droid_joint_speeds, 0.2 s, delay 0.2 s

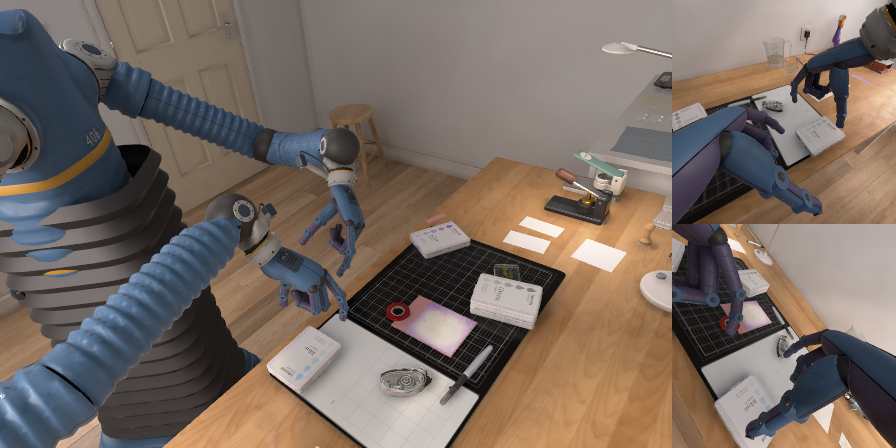R joints 41 67 -53 134 -146 87 -94, 549 -336 133, 2 7 -100, 90 -43 -1, 74, tips 15 -20 141, 15 103 142, 7 34 80, -9 31 71. L joints 51 15 -58 99 75 -72 29, 573 -201 152, -56 -29 -78, -60 78 15, 74, tips 15 20 141, 15 -103 142, 6 -34 81, -9 -32 70. Torso joints 397. Camera 638 -938 731, -3 82 -57, 99 -5 -12

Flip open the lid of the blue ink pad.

[-0.15, -0.11, -0.10, -0.09, -0.24, 0.01, 0.21, 0.37, 0.000, 0.000, 0.000, 0.000, 0.000, 0.000, 0.000, 0.000, 0.000, 0.000, 0.000, 0.000, -0.19, -0.13, 0.00, -0.37, 0.30, 0.06, -0.62, 0.37, 0.000, 0.000, 0.000, 0.000, 0.000, 0.000, 0.000, 0.000, 0.000, 0.000, 0.000, 0.000, 0.000]
